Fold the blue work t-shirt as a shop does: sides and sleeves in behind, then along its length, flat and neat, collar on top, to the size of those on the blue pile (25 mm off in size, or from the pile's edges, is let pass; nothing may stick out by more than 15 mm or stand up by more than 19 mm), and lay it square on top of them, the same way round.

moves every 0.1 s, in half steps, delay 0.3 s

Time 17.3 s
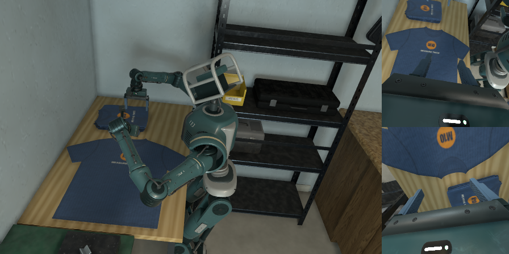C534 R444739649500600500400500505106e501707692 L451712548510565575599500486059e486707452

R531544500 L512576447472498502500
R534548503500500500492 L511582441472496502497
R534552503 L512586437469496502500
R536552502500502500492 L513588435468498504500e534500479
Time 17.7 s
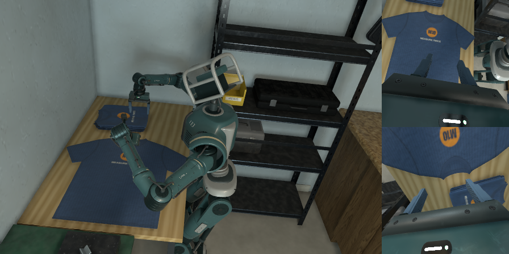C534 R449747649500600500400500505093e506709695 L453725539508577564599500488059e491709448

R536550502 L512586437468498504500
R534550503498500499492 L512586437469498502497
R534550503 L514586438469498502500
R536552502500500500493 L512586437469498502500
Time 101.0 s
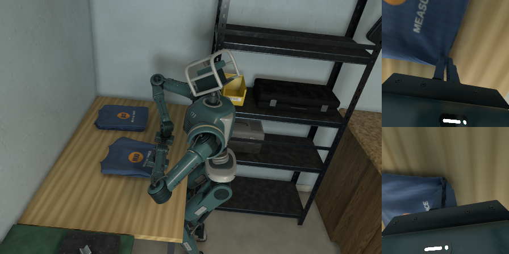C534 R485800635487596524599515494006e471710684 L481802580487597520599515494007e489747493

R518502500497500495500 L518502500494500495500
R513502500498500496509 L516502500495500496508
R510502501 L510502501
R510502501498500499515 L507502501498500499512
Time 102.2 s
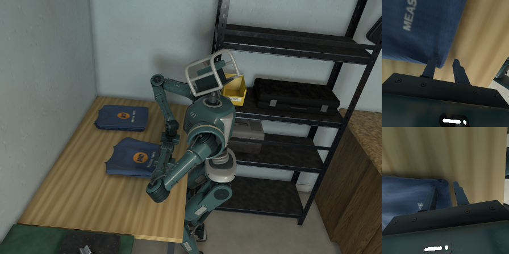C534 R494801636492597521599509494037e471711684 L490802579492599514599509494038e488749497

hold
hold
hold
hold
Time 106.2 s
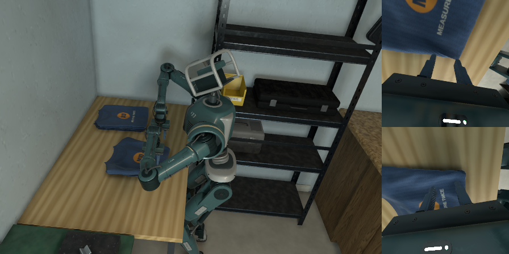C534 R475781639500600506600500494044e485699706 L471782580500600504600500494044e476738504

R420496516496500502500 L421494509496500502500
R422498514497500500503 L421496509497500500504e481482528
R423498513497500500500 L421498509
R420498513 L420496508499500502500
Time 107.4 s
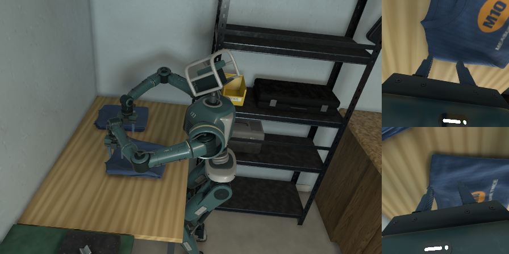C534 R425779647500600500600500494054e477705696 L421781585501600500600499494055e465730526

R461506506 L461506503
R473504503 L472504502
R486502501 L486502501
hold
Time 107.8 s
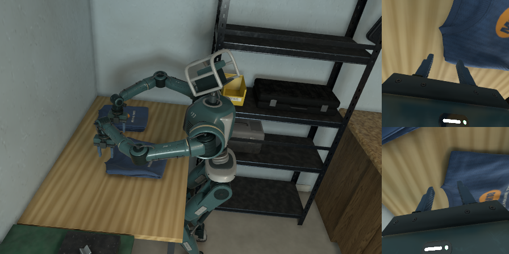C534 R412781648500600500600500494054e473709688 L409782587500600500600500494055e463729536

hold
hold
R503508503 L500510506500500500497
R509518505500502500497 L501518514501502498495
R516528506 L502528523
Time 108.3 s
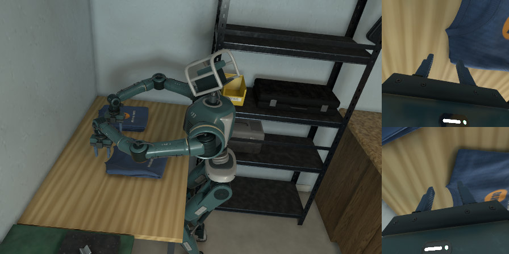C534 R410781649500600500600500494054e472710687 L406783587500600500600500494055e462729537

R518532507500504500496 L501534527504504498496
R520538507 L501540530504504498500
R522540508500504500500 L501544533504504498500
R519538508500504500500e505510512 L502540528503504497500
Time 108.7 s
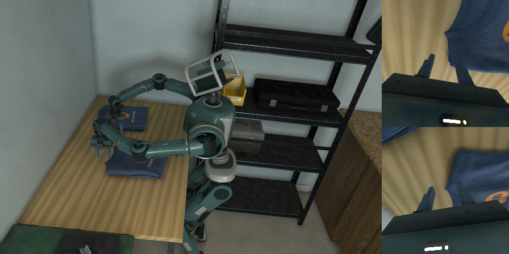C534 R412785649500600500600500493049e473712689 L406787590501600501600499493047e463731541

R512530505500504500500e503506505 L502534520504504498497
R509524502500504500500e502508504 L501530514504504498500
R509522502500504500497e502510504 L502526513504504498500
R506518502e502506504 L502520513
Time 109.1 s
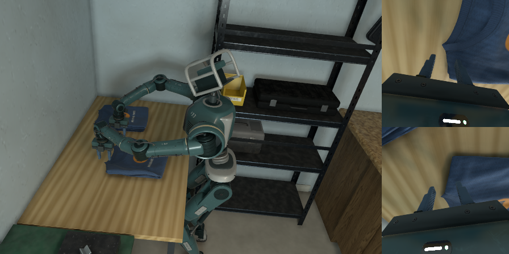C534 R416793651500600500599500490049e474714692 L406795596503600503599498489043e463735548

R504514501500502500500 L501516508501502498500
R502508501 L499508504
hold
hold
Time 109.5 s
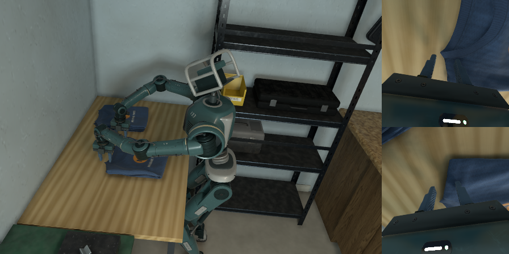C534 R417798652500600500599500487046e475716692 L407801599504600506599497487043e464736551

hold
hold
R503506500498500499500 L498504499
R504512498500500497500 L497508497
R504516498500500497500 L496510499
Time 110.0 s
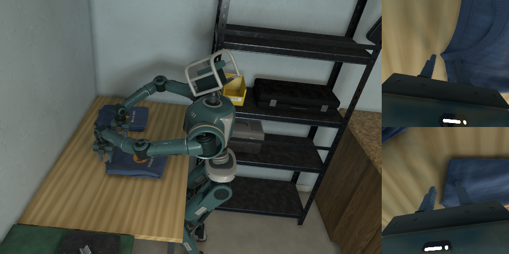C534 R417798652500600500599500487046e475716692 L407801599504600506599496486043e464737552

R504514498 L496510499
R504514498 L497510500
R503512500 L498508499
R500510500 L500508500
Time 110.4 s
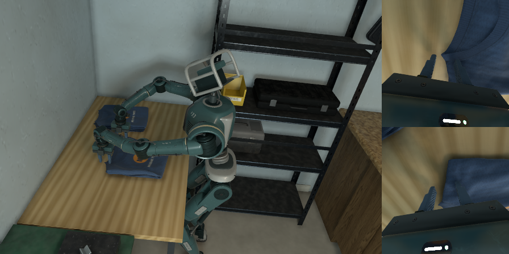C534 R418801651501600500599499487046e474718692 L406803599504600506599496487043e464737553

R500510500 L500508500
R500510500 L500508500
R500512500 L500508500
R500512500
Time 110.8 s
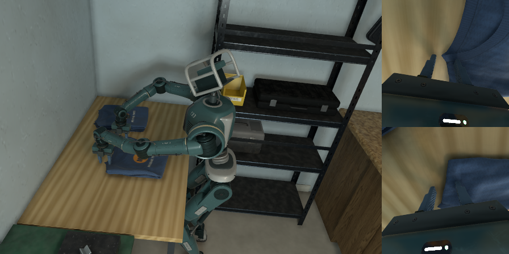C534 R419803651501600500599499487046e474719692 L406805599504600506599497486043e465738554

L499504502
hold
hold
hold
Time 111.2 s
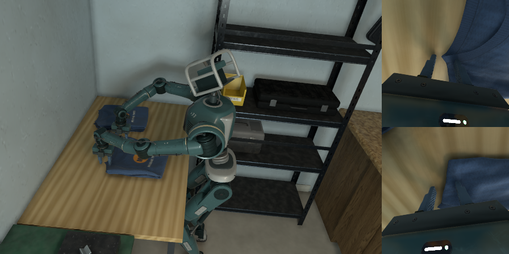C534 R418803651502600499599498487046e474719692 L406806599504600506599497487043e465738555

R500508500 L500504500
L500506500
hold
R500508500
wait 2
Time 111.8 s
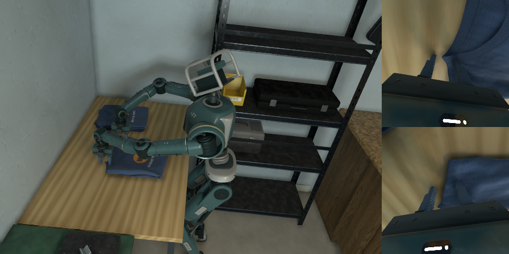C534 R418803651502600499599498487046e474719691 L406806599504600506599496486043e465738555

R503508500500500500494 L503506500500500500494
R508506499500500500488 L506506500500500500488
R511506499 L507504498
R508508499502500501494 L507506498502500501494
R508508499 L507506498
R507506501502500501493 L507504498500498500495
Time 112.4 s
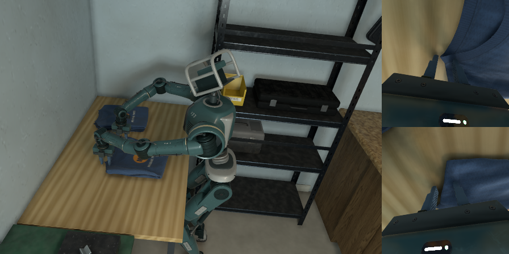C534 R420803651502600499599498487034e475719692 L407806599504600506599496486031e465739553

R508508499 L507506498
R507508501500500500495 L504506498500500500495
R508508499 L504504498
R507508501500500500494 L504506498500500500494
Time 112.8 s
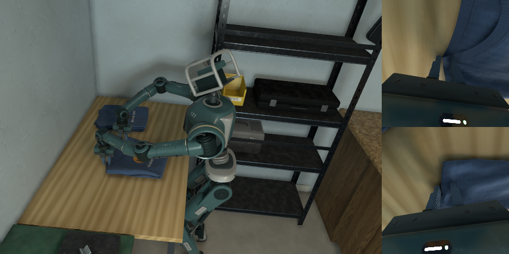C534 R421803651502600500599498487021e475719693 L408806598504600506599497487020e465740550

R508508499 L507506498
R507508501 L505506497
L504506498
R504508501
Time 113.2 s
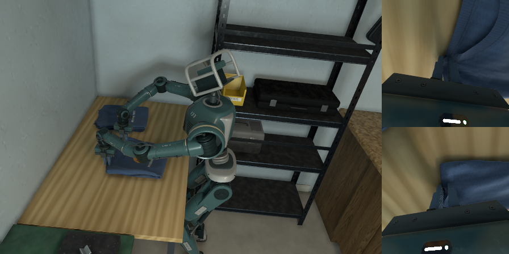C534 R423803651501600499599498487011e476718694 L410806598504600506599497487010e465740548

L501506498
R504508501501500498497 L501506498500500500497
R504508501501500498497
hold
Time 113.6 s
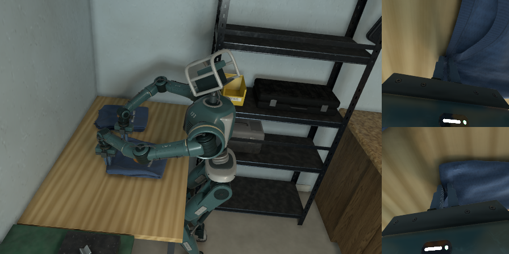C534 R423803651501600499599499487011e476718695 L410806598504600506599497487010e465740547

L500506497500500500504
R503508500500500500495 L500506497500500500495
hold
hold
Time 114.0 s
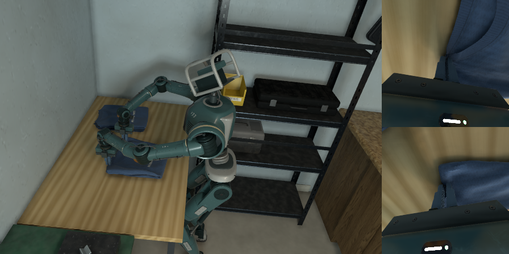C534 R423803651502600499599498487007e476718695 L410806598504600507599497487005e465740547

hold
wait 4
R500506500502500501500 L497504500
R499504502e497490495 L496502499500500503500
R496500502502500504500e498492499 L493498499500500506500
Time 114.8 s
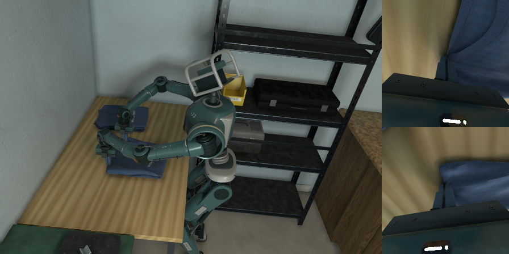C534 R423803651501600499599499487003e476718695 L410806598504600507599497487003e465740547

R494496500e498492499 L493496499501500508500
R492496501500500506500e500494503 L492492501501500508500
R487492500501500508500e502492501 L489490501502500510500e496492486
R483494501502500510500 L483494501504500511500
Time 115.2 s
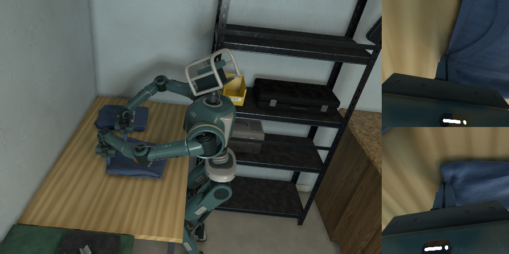C534 R423803651499600500599501487003e476717695 L410805598501600507599500487002e465740545

R477496502502500513500 L477496502504500514500
R476498503502500513500 L476498503504500514500
R476498503502500513500 L475498502503500515500
R477498502501500514500 L476498500504500517500
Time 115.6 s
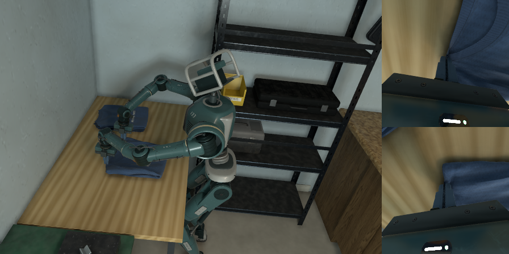C534 R419801651491600501599509487003e476716695 L406804598492599509599510487002e465739543

R477500502501500514500 L477500502505500515500
R477498502502500513500 L477500502504500514500
R479498503502500510500 L479498503502500513500
R483500501502500510500 L483498501502500510500
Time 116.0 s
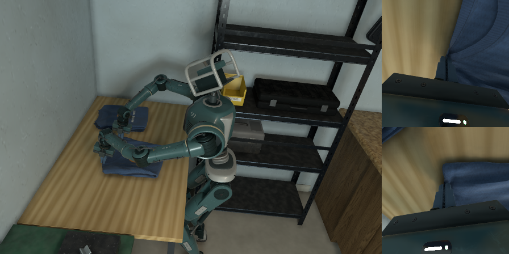C534 R415801651483598502598517487003e476715695 L401803599482598512597519487002e465740541

R489500501 L489500501503500508500
R494500500500500503500 L494500500
hold
hold
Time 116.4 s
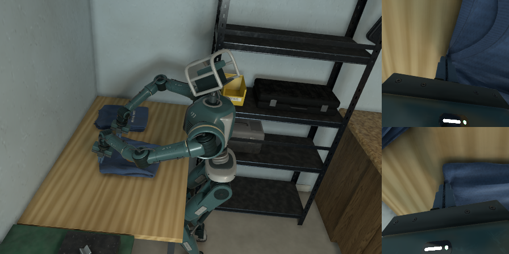C534 R411800651477597503596524488003e475715694 L398803599475596514595527488002e465740540

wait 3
R496500499500500503500 L494500498500500503500
R488500495500500506500 L487500494499500504500
R481500492501500508500 L481500489499500507500
R475500486499500510500 L476498488502500510500
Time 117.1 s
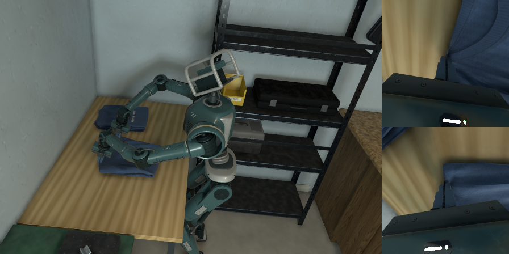C534 R411800651476597503596524487003e475715694 L398803599474596514595527488002e465740540

R469498484498500511500 L470498482502500513500
R465498483500500513500 L464498480502500513500
R462498480500500516500e487498475 L462498480501500514500
R460496479501498517500e490500475 L460496479501500517500e498502496
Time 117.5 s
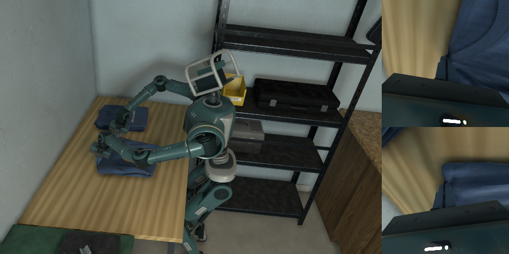C534 R406800649470595502594530487003e474716692 L393803596468594515593534488002e465741538

R459494480501498517500e491504477 L459494478501500517500e499496492
R459496480498498517500 L459494478503500515500e501496493
R459498480498500517500 L459494480503500515500e501498496
R459496480501500517500 L459494478503500518500
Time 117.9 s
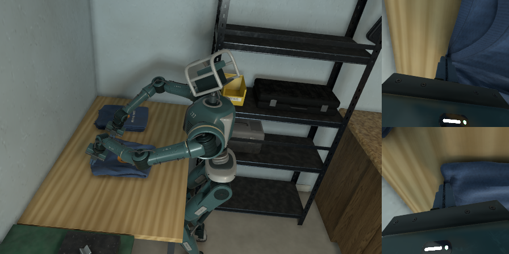C534 R398799645461592502591539488003e472717687 L385802593459590516590543488002e465740537

R460496479501498517500 L459494478503500518500
R459494480500498518500 L460494479503500518500
R459492480500498518500 L460492482503500518500
R459492480500498518500 L459492480501500517500
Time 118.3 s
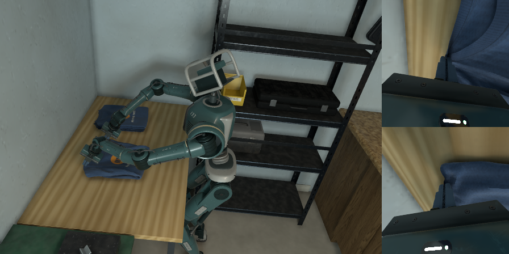C534 R390799641450587502586550489003e470719681 L377801588449584517584553489002e465740536

R459494480501500517500 L459492480501500517500
R459494480502500520500 L459492480503500518500
R460492482502498520500 L462492480503500518500
R463492482501498517500 L463490482501500517500
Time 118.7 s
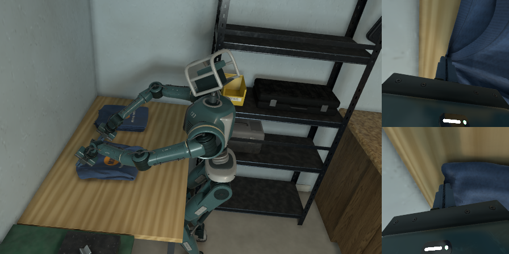C534 R381797636439580501579560489002e469722676 L368799584439577519577563490002e466741538

R466492484501498514500 L468490485503498515500
R472494487501500514500 L472492487502498513500
R479496490501500511500 L479494487501500511500
R487496494 L485496493
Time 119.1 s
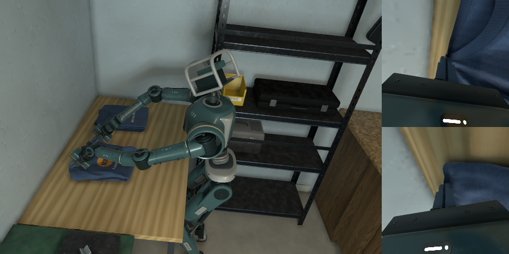C534 R373796632430571501571570491002e468725670 L360797580431569520569572490002e466742540

R493496496500500503500
L497498500500500503500
hold
hold
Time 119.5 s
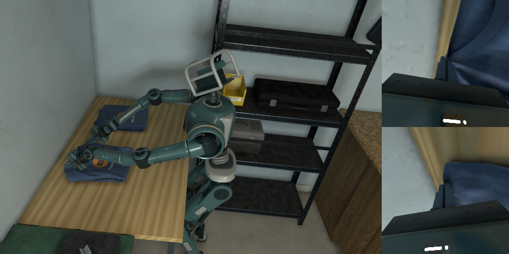C534 R370795630426567501567574491002e468727667 L357796578426565521564576491002e465742542

hold
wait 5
R499492502 L500492500
R499482502e499484504 L503480500500498500500
R502470501e498472509 L506466500
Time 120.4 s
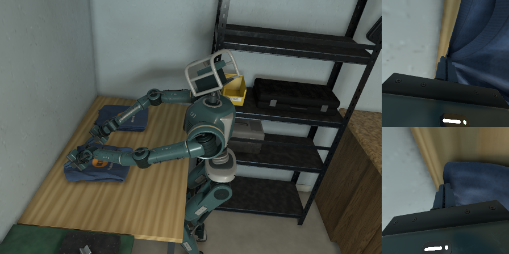C534 R370795630426567501566574491002e468727667 L356796578426564520564577491002e466742542

R503462500 L510456501
R503452503503498500500 L513448500501498498500
R503446500 L516440500500498497500
R504440501 L518432500500498497500
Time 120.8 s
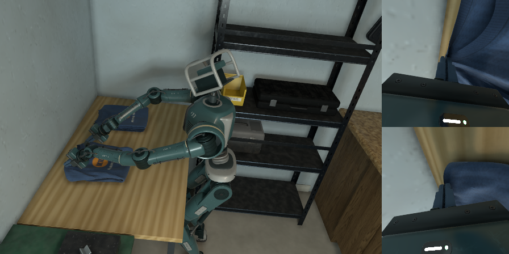C534 R370790631425567501566574491002e468722668 L357791578426564520564577492002e465740536

R506438500 L523432498500498497500e498464459
R507438501503500500500 L527432499500498497500
R510440501e505456512 L528434501500498497500
R516440500501500498500e505452512 L531436500500498494500
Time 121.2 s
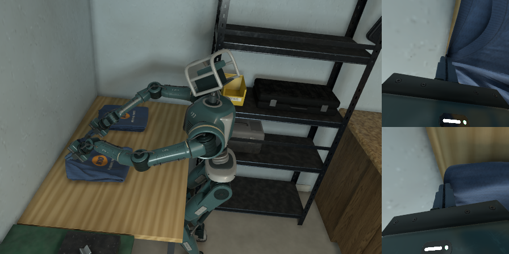C534 R371779631426567501566574493002e468714673 L361778578427565519565575493002e465734527

R520440501503500497500 L533436499500498494500
R527442499501500496500 L535436499500498494500
R534444497500500494500 L540440500500498494500
R538444498501500493500 L543440500500498494500
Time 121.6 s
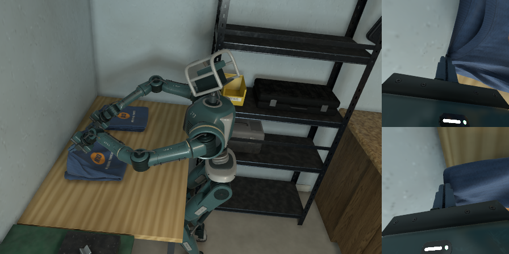C534 R373766631426567502567574494002e470705676 L367764578428568517568573494002e466727520

R544446498502500491500 L544444498499498492500
R549450498501500490500 L547446498499498492500
R551450496501500490500 L549446498499498492500
R552452497502500489500e520458514 L552450500501498490500
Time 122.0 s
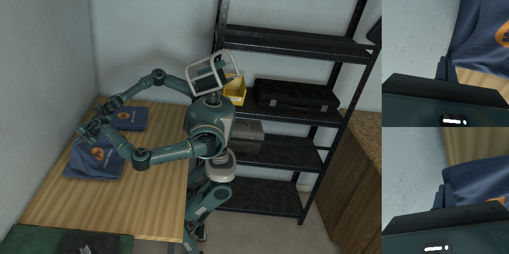C534 R381754631429570503570571495002e473696681 L376751578431570516571571494002e467721516

R552454497502502489500e521458513 L554452499499498489500
R555458497502502489500e519464511 L557456499499500489500
R555460497502502489500e519468511 L559456498499500489500
R555460497502502489500 L561458497498500487500
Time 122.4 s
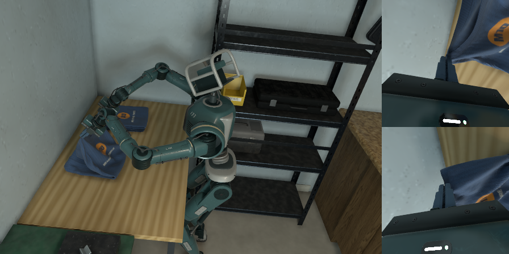C534 R392743630435576504575566495002e477688685 L387740577436575515575566495002e468716512

R558462497503502487500 L564460497498500487500
R561466497502502486500 L565464498499500486500
R561468497502502486500 L566466496499498486500
R562472495502502486500 L568470498499498486500e508474491
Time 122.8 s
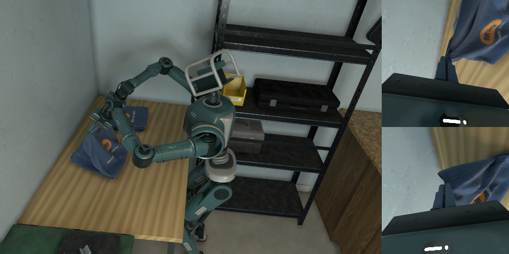C534 R404735630441580506580559495002e481681687 L399731577442580514580559495002e470711509

R566478496503502484500e519474503 L571478497497500485500
R569484496503504484500e519474503 L574484497497500485500
R569490496503504484500 L575490496497500485500
R569496496503502484500 L575498496497500485500
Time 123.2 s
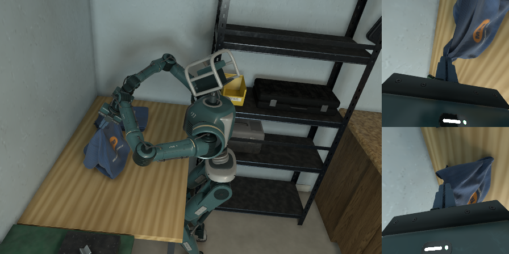C534 R417729629449586508586551495002e485677689 L414725576450586512586551495002e471706507

R569498496503502484500 L575500496497500485500
R571500495503502484500 L576500497497500485500e514476483
R572500496503502484500 L578500495497500485500e518466482
R569498496503500484500 L575500496497500485500e520464483
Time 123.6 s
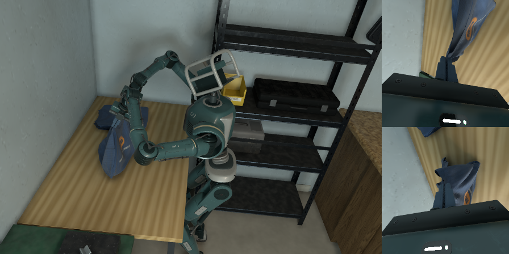C534 R434727629461591511591540494002e488673690 L431723575460591511591541494002e473705504

R565498495502500486500 L569500496499500486500e517472486
R556500496503502487500 L559500498499500486500e511482491
R548500496503502490500 L552500497499500489500e512480492
R537500497502500491500 L539500497499500492500e513480490
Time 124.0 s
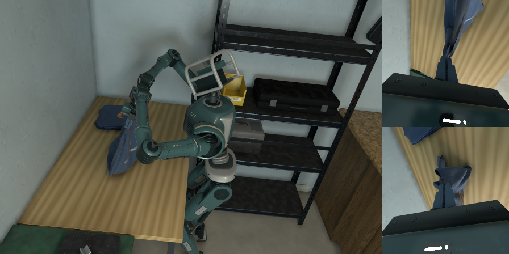C534 R448727628470595513595531494002e490671691 L447723575470595509595531494002e477698501

R525500498 L528500498500500494500e511484493
R513500500500500497500
L503500500
hold
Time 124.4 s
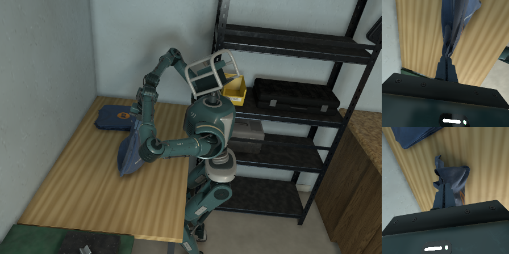C534 R456727627476596515597525494002e491670691 L455723574475597509597525494002e480694499

hold
hold
hold
hold
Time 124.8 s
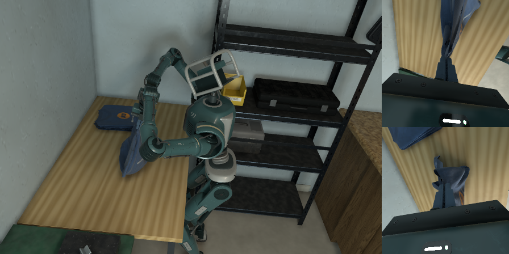C534 R457727627477596515597525494002e491670691 L456723574476597509597525494002e480694499

hold
hold
hold
hold
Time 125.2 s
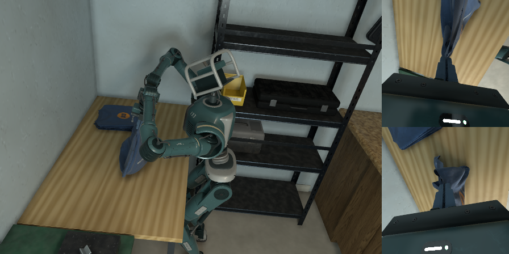C534 R457727627477596515597525494002e491670691 L456723574476597509597525494002e480694499

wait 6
R500506503 L499508504
R498514506501502498500 L498516509501500498500
R498526511503502497500 L495528512
R498536514e496508505 L495536515503500497500
R498544517503500497500 L496546517504500495500
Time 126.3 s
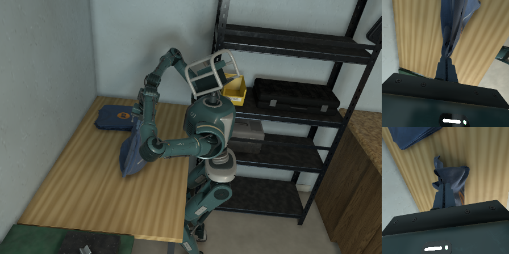C534 R457729628477596516597524494002e491670692 L456725575476597509597524494002e479695499

R499550520503500497500 L497554521
R499556520504500495500 L496560523503502497500
R500560521504502495500 L498562524504502495500
R502558523504502495500 L499562523504500495500
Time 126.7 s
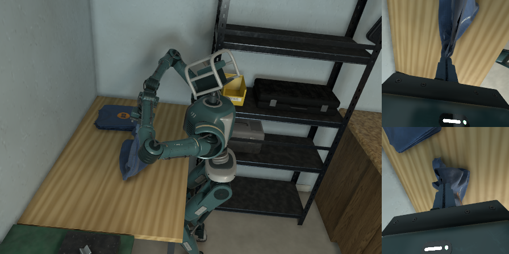C534 R456737632479596518597523494002e489673693 L455734578478597511597522494002e477699500

R502558523504500495500e491522508 L500562521504500495500
R503558521504500495500e490522505 L500562521504500495500
R502560520502500494500e489524507 L500564521502500494500e491526511
R503560518502500494500 L503564521502500494500
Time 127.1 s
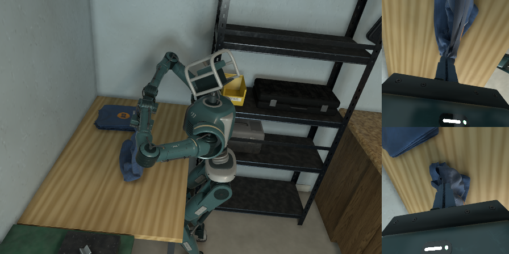C534 R456750636482596521598519494002e486679695 L455747583481597513598519494002e474706502

R506558521502500494500 L504562520504502495500
R509558521502500494500 L507564519504502495500
R510558519502500494500 L511564518501500496500
R513558519502500494500 L514562517501500496500
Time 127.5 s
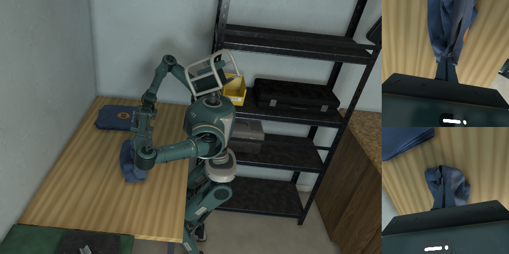C534 R457763640486596523599516494002e484684696 L456760588485598516599516494002e472712504

R514558517501502493500e492524503 L517562517502500494500
R517556514501502493500 L520562517502500494500
R518556513501500493500 L521562515501500493500
R522554511499500492500 L526560512501500493500
